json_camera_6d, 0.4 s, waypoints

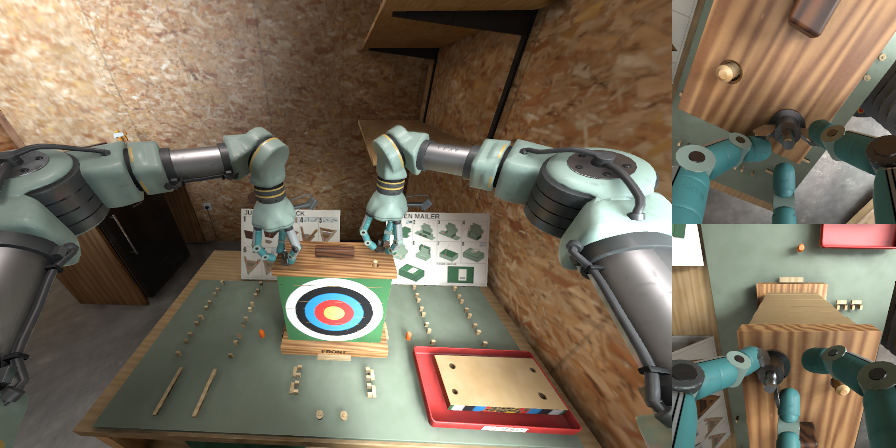R 120 51 581, 0 85 53, -53 45 -72, 33, tips 0 -27 147, 21 12 147, -18 15 146. L -133 72 542, 1 84 54, 84 29 -46, 30, tips 0 30 148, 11 -14 144, -18 -11 146. Base. Camera 714, 0 -85 -53
{"right": {"position": [0.120, 0.051, 0.581], "rotation": [0.849, 0.276, -0.451, -0.529, 0.449, -0.720], "gripper": 0.033, "thumb": [0.000, -0.027, 0.147], "index": [0.021, 0.012, 0.147], "middle": [-0.018, 0.015, 0.146]}, "left": {"position": [-0.133, 0.072, 0.542], "rotation": [0.545, -0.453, 0.706, 0.839, 0.286, -0.463], "gripper": 0.030, "thumb": [0.000, 0.030, 0.148], "index": [0.011, -0.014, 0.144], "middle": [-0.018, -0.011, 0.146]}, "base": [0.000, 0.000, 0.000]}

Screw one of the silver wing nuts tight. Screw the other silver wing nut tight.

{"right": {"position": [0.121, 0.051, 0.580], "rotation": [0.846, 0.278, -0.454, -0.533, 0.446, -0.719], "gripper": 0.031, "thumb": [0.000, -0.016, 0.143], "index": [0.021, 0.012, 0.147], "middle": [-0.029, 0.006, 0.147]}, "left": {"position": [-0.133, 0.072, 0.543], "rotation": [0.664, -0.396, 0.634, 0.748, 0.354, -0.562], "gripper": 0.028, "thumb": [0.000, 0.024, 0.146], "index": [0.018, -0.010, 0.146], "middle": [-0.019, -0.011, 0.146]}, "base": [0.000, 0.000, 0.000]}
